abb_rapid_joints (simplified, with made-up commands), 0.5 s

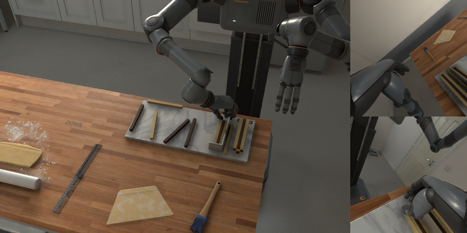R joints 59 45 -60 88 120 -73 -77, 510 -34 953, -10 17 -98, -48 86 20, 18, tips 17 30 124, 25 64 125, 6 64 125, -13 40 66. L joints 52 49 -31 115 47 -98 53, 605 155 1171, 0 0 -100, -100 0 0, 96, tips 17 13 122, 29 -106 123, 6 -107 125, -18 -107 121. Torso joints 717. Base. Camera 1592 79 1979, -69 -20 -69, -27 96 -2
T_ROB_R: MoveAbsJ [59.2,45.4,-60.2,87.7,120.2,-73.3,-76.7], v10, fine, tool0;
T_ROB_R: g_MoveTo 18.0;
T_ROB_R: Set_thumb [17.5,29.8,123.7];
T_ROB_R: Set_index [25.1,64.5,124.6];
T_ROB_R: Set_middle [5.6,64.2,124.8];
T_ROB_R: Set_ring [-13.1,40.1,66.4];
T_ROB_L: MoveAbsJ [52.1,49.4,-31.0,115.2,46.9,-98.0,53.4], v10, fine, tool0;
T_ROB_L: g_MoveTo 96.0;
T_ROB_L: Set_thumb [16.9,12.7,122.0];
T_ROB_L: Set_index [29.1,-106.0,123.5];
T_ROB_L: Set_middle [5.6,-106.9,124.6];
T_ROB_L: Set_ring [-18.0,-107.0,121.0];
Set_torso [717.5];
Set_base [0.0,0.0,0.0];

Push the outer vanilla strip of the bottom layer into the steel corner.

T_ROB_R: MoveAbsJ [59.8,47.6,-60.7,92.4,118.8,-72.2,-73.3], v40, fine, tool0;
T_ROB_R: g_MoveTo 20.0;
T_ROB_R: Set_thumb [15.4,28.2,123.6];
T_ROB_R: Set_index [24.7,65.1,124.7];
T_ROB_R: Set_middle [5.6,64.3,124.7];
T_ROB_R: Set_ring [-13.3,40.0,66.0];
T_ROB_L: MoveAbsJ [52.1,49.5,-30.9,115.4,46.9,-98.1,53.4], v10, fine, tool0;
